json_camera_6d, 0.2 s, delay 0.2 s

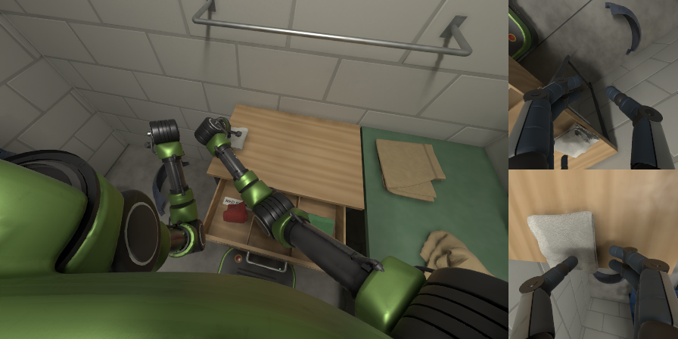R -126 -130 840, 5 28 96, -21 94 -27, 45, tips 0 -31 145, 12 31 146, -12 30 147. L -341 -89 783, -10 37 92, -59 -77 25, 34, tips 0 26 146, 12 -25 147, -12 -25 147. Base. Head 14 60. Camera 1538, 0 -50 -87
{"right": {"position": [-0.126, -0.130, 0.840], "rotation": [0.977, 0.184, -0.109, -0.207, 0.941, -0.267], "gripper": 0.045, "thumb": [0.000, -0.031, 0.145], "index": [0.012, 0.031, 0.146], "middle": [-0.012, 0.030, 0.147]}, "left": {"position": [-0.341, -0.089, 0.783], "rotation": [-0.804, 0.516, -0.295, -0.586, -0.773, 0.245], "gripper": 0.034, "thumb": [0.000, 0.026, 0.146], "index": [0.012, -0.025, 0.147], "middle": [-0.012, -0.025, 0.147]}, "base": [0.000, 0.000, 0.000], "head": [0.243, 1.047]}

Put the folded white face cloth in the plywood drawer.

{"right": {"position": [-0.126, -0.130, 0.850], "rotation": [0.977, 0.184, -0.107, -0.207, 0.944, -0.259], "gripper": 0.044, "thumb": [0.000, -0.031, 0.145], "index": [0.012, 0.031, 0.146], "middle": [-0.012, 0.030, 0.147]}, "left": {"position": [-0.341, -0.088, 0.783], "rotation": [-0.804, 0.516, -0.295, -0.586, -0.773, 0.246], "gripper": 0.034, "thumb": [0.000, 0.026, 0.146], "index": [0.012, -0.025, 0.147], "middle": [-0.012, -0.025, 0.147]}, "base": [0.000, 0.000, 0.000], "head": [0.244, 1.046]}
